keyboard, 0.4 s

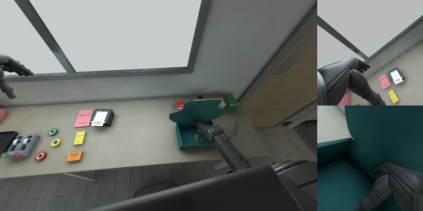R 253 724 346, 0 100 0, -12 0 99, 60, tips 13 -11 103, 13 88 104, 5 36 62, -8 34 55, -18 33 50. L -403 232 263, 0 100 0, 21 0 -98, 81, tips 13 10 103, 18 -89 104, 3 -90 105, -11 -90 102, -24 -88 86. Base. Head -12 52. Camera 772, 0 79 61, 100 0 0

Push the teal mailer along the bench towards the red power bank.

R> a1 w12 x1
